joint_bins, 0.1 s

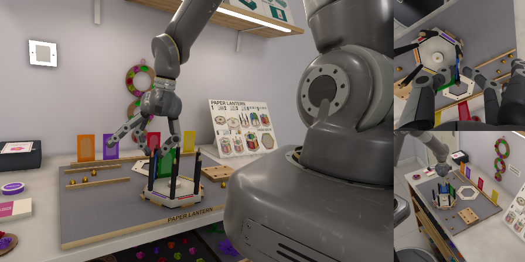R joints 32 20 26 124 -19 40 -50, 507 -47 146, 7 6 -100, 77 63 9, 14, tips 0 -20 176, 30 116 164, 0 18 178, -30 118 162. Torso joints 767. Base. Camera 38 386 351, 58 -78 -21, -78 -61 10

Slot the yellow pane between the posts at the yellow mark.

131 123 129 124 129 138 120 26 128 128 128 128 128 128 128 129 128 128 128 128 128 128 128 128
